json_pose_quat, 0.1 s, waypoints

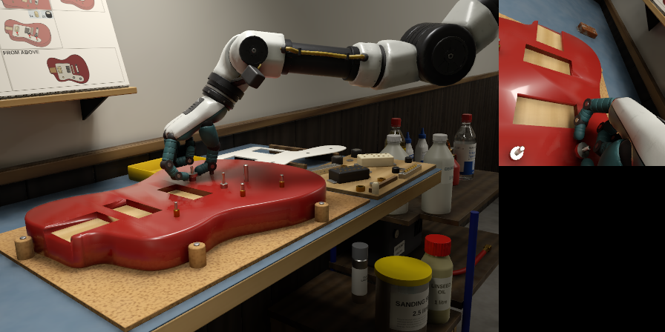R 668 -287 51, 0 0 -100, 100 10 0, 5, tips 7 33 106, 29 61 108, 6 44 70, -10 41 63, -21 40 56. Base. Camera 736 478 258, -21 -95 -24, -97 22 -4
{"arm": {"position": [0.668, -0.287, 0.051], "rotation": [0.000, 0.672, 0.740, 0.000], "gripper": 0.005, "thumb": [0.007, 0.033, 0.106], "index": [0.029, 0.061, 0.108], "middle": [0.006, 0.044, 0.070], "ring": [-0.010, 0.041, 0.063], "little": [-0.021, 0.040, 0.056]}, "base": [0.000, 0.000, 0.000]}

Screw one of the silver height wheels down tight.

{"arm": {"position": [0.668, -0.287, 0.052], "rotation": [0.000, 0.672, 0.740, 0.008], "gripper": 0.001, "thumb": [0.012, 0.041, 0.105], "index": [0.024, 0.052, 0.106], "middle": [0.006, 0.044, 0.069]}, "base": [0.001, 0.000, 0.000]}
